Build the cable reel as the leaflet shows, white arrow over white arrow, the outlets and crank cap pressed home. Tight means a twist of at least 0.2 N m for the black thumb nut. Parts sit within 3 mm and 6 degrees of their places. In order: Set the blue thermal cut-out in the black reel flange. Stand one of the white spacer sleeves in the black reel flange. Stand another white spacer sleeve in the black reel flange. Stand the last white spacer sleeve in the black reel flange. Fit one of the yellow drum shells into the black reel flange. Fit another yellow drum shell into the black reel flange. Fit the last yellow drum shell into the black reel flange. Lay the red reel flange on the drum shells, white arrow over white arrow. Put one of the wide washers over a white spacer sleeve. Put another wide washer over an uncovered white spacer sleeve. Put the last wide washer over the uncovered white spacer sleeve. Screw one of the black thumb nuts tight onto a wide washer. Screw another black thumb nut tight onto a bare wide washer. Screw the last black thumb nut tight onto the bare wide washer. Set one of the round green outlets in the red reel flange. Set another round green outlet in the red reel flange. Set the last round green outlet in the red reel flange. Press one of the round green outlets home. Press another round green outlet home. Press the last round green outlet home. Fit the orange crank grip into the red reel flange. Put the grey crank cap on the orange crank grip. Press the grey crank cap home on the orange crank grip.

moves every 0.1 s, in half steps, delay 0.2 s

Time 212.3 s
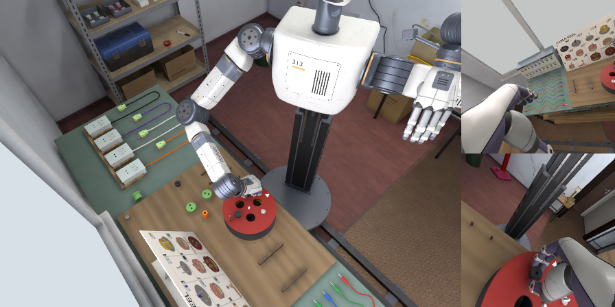C554 R502768393499600500577500564018t515531624i524564625m506563624r490540563l479539557e452708446 L608652380500600500545500589096t515512623i521394624m504394625r487393622l472396602e686651386

R501500503500614500500t504526490i497487496m500488496l500500498
R502500501498616499500r500501497l500500498
R502500501498614499500l500501498
R502500501498612499500
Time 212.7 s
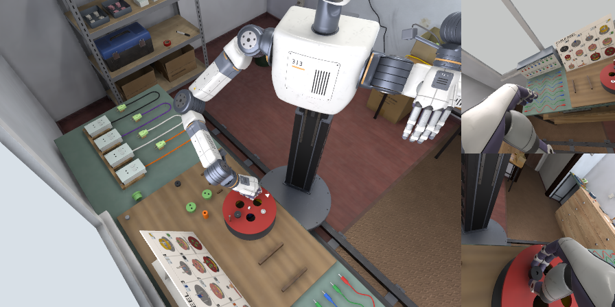C554 R502768394499600501600501496017t514531624i524564625m506563625r490540559l479540554e448711462 L608652380500600500545500589096t515512623i521394624m504394625r487393622l472396602e686651387

R502500501498608499500t504527490r500501498l500501498e523530586
R502500501498608499500
R503500499500608500500e568562568
R503500499499608502500t504526490m499488495r499502499l500501500
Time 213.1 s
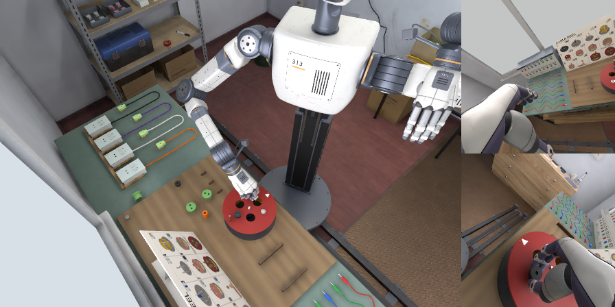C554 R502768394500600501567501425017t515531624i523564625m506563625r490541557l478541552e448714481 L608652380500600500545500589096t515512623i521394624m504394625r487393622l472396602e686651387

R503500499499612502500
R501498498499614502500
R499498497499616502500
R499500497499618502500t502517495i499491498m500493497
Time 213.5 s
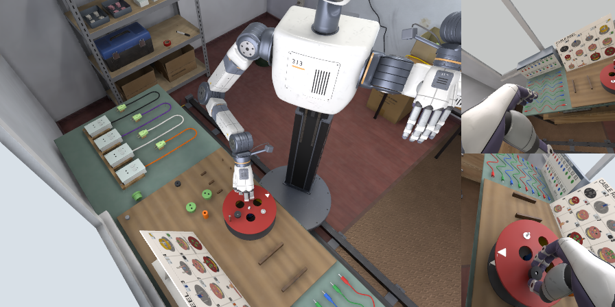C554 R502768394501600500494500400017t515531624i523564625m505562625r490543556l478542551e466728493 L608652380500600500545500589096t515512623i521394624m504394625r487393622l472396602e686651387

R501500498502616501500t500503500i500499500m500499500e636542451
R501498498502600501500t500499500i500502500m500502500e591524439
R499498497501558503500t500497500i500504500m500504500
R500500500501504503500t500495500i500506500m500506500r500499501l500499501
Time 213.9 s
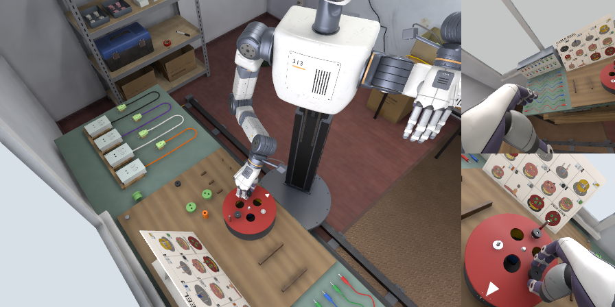C554 R502768394501600500422501437020t515529625i524565626m505563625r489543556l478542551e496740489 L608652380500600500545500589096t515512623i521394624m504394625r487393622l472396602e686651386

R500500500500446500500t501495499i500503500r500500503l500500503
R499500502500404500500i500501500m501503500r500499504l500499504
R499500502500388500500t500499500r500498507
R500500500500386500500l501498504
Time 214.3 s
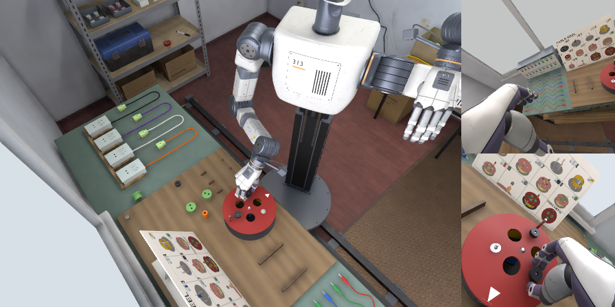C554 R502768394500600500429500429031t515524624i524570625m505569625r490543558l478541553e497741487 L608652380500600500545500589096t515512623i521394624m504394625r487393622l472396602e686651386

R501500498501384498500r500500503
R501498498501384498500r500500502l501499503
R500498500499388497500
R499498502499390497500
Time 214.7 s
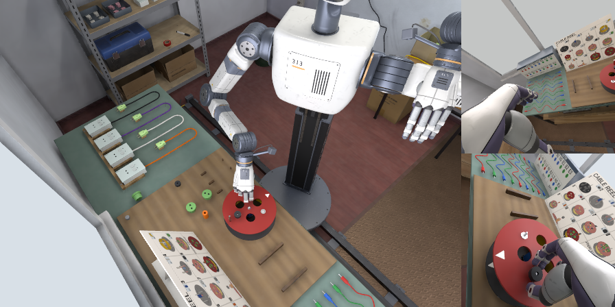C554 R502768394499600501505501400031t515523624i524569625m506570625r490541564l478539558e468729492 L608652380500600500545500589096t515512623i521394624m504394625r487393622l472396602e686651387

R497498501499394497500r500500501l500500501
R497500498499394497500e459458431
R499500497501392498500
R503498499501386498500
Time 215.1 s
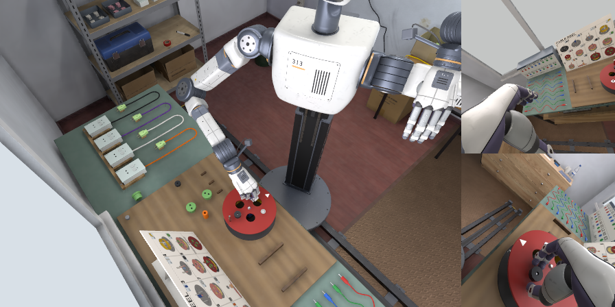C554 R502768394499600500574501433031t515523624i524569625m506570625r490541566l478539559e448713482 L608652380500600500545500589096t515512623i521394624m504394625r487393622l472396602e686651386

R503498499501386498500
R501498498501384498500t500505500i500495500m500495500
R501498498501384498500
R501498498501390498500t500505500i500494500m500495500
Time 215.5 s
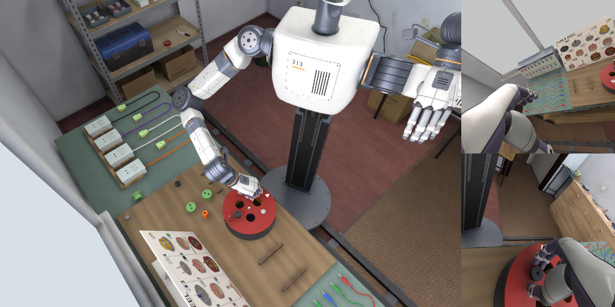C554 R502768394499600500600501507031t515524624i524569626m506569625r490541566l478539560e446710465 L608652380500600500545500589096t515512623i521394624m504394625r487393622l472396602e686651386

R503498499503428499500t500504500i500494500m500495500
R503500499502472501500t500501500i500499500m500499500
R500504500500506500500t501511497i499494498m500496498r500500499l501500499
R499508502500532500500t501521493i498490496m500492496r500500497l501500497
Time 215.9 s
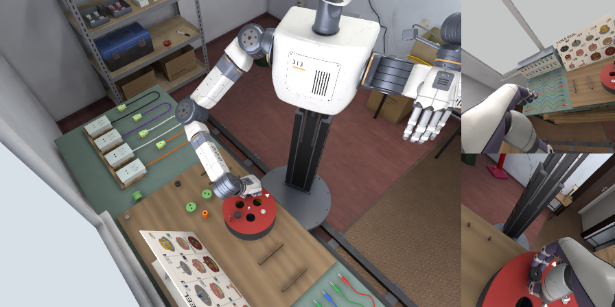C554 R502768394500600500577500564021t515528625i524564626m506563626r490541566l478539560e452708447 L608652380500600500545500589096t515512623i521394624m504394625r487393622l472396602e686651386

R499508502500566500500t502528489i498486494m499488494
R500506500500594500500t504527490i498486495m499489495r500500497l501500497
R500506500500606500500t505527490m499488496r500500497
R499504502500610500500i498485496l501501498
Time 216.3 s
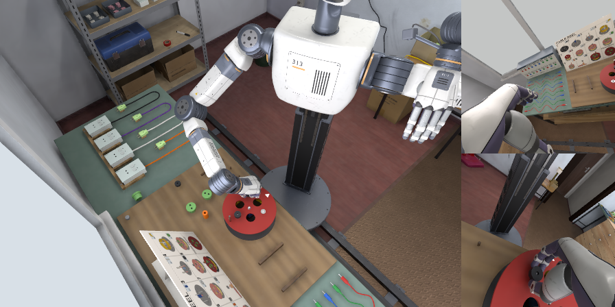C554 R502769394500600500593500536017t513530624i524563625m506562624r490541563l479539557e450709452 L608652380500600500545500589096t515512623i521394624m504394625r487393622l472396602e686651386

R499504502500610500500r500500497l500500498
R500506500498610499500
R502506501498608499500i497485495r500501497l500500498e520526587
R502506501498606499500e545546581
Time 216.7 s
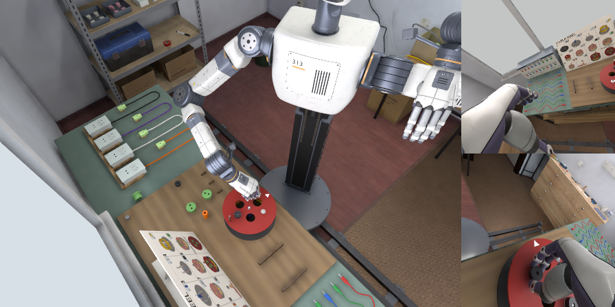C554 R502769394499600501591501459017t514530624i525563626m505562625r490540560l479539554e446711472 L608652380500600500545500589096t515512623i521394624m504394625r487393622l472396602e686651386

R502506501500608500500
R502506501500610500500t506527489i497485494r500501498l500501499
R500506500500612500500
R500504500500612500500
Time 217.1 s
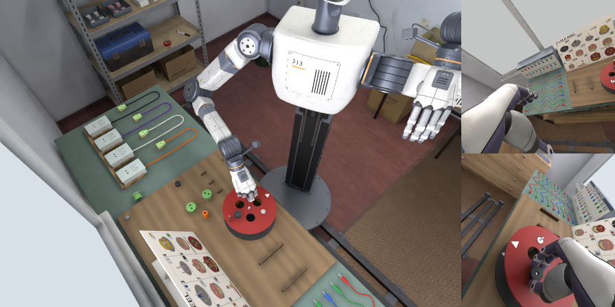C554 R502769394500600500537500407017t514530624i525562626m505562625r490541558l479540552e453719488 L608652380500600500545500589096t515512623i521394624m504394625r487393622l472396602e686651387

R500504500501612503500t506527490r500501499l500501499
R500504500501612503500t505522493i497488496m500491496
R500504500502612501500t502509498i499495499m500497499
R500504500502608501500t500499500i500501500m500501500r500499500l500499501e613530446
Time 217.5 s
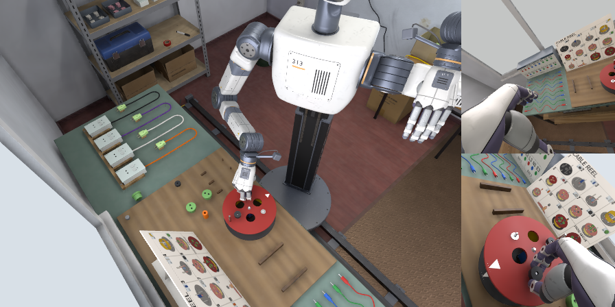C554 R502769394501600500459500409017t514530624i525562625m505562625r490543556l478541551e479735494 L608652380500600500545500589096t515512623i521394624m504394625r487393622l472396602e686651386

R500500500502574501500t500497500i500503500m500503500
R500496500501528503500t501495500i500505500m500504500
R500494500500468500500t502495500i500506500m500506500r500499504l501500502
R500496500500418500500t502497500m501505500l501499505
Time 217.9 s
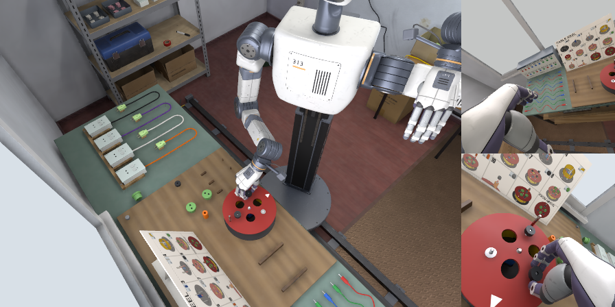C554 R502769394501600500414500449023t513527624i524565625m505565625r490542556l478540552e502742485 L608652380500600500545500589096t515512623i521394624m504394625r487393622l472396602e686651386

R499498502500392500500t501499500i499502500r500499507l500500504
R499500502500384500500l500500502
R498500499498384499500r500500504l500500502
R500500500499384497500
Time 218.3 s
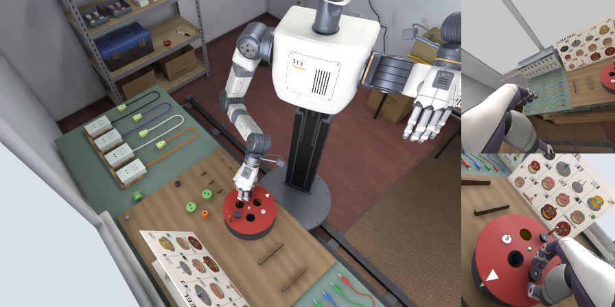C554 R502768394500600500456500410032t515523624i524570625m506570625r490540562l478540556e487738491 L608652380500600500545500589096t515512623i521394624m504394625r487393622l472396602e686651387

R500498500501388498500r500500502
R498498499499390497500l500500502
R498498499499392497500
R498498499499396497500l501500501
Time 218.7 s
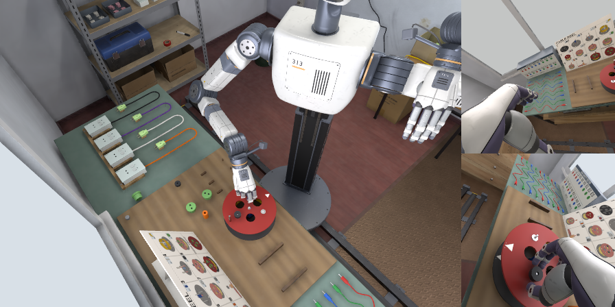C554 R502768394499600501537501407032t515523624i524570625m506570625r490540566l478540558e458723490 L608652380500600500545500589096t515512623i521394624m504394625r487393622l472396602e686651387

R498498499499394497500l501499501e475470427
R498498499501388498500
R501498498501386498500
R501498498501386498500i500499500m500499500
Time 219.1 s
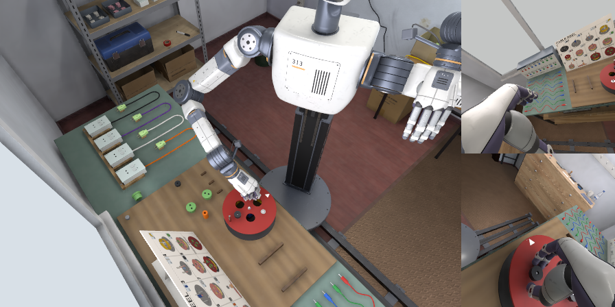C554 R502768394499600500591501459032t515523624i524570625m506570625r490540566l479539560e446711477 L608652380500600500545500589096t515512623i521394624m504394625r487393622l472396602e686651386

R503500499501386498500t500504500i500495500m500495500
R503498499501386498500i500495500
R501498498500412500500t500504500i500495500m500495500
R501498498502454501500t500503500i500495500m500495500
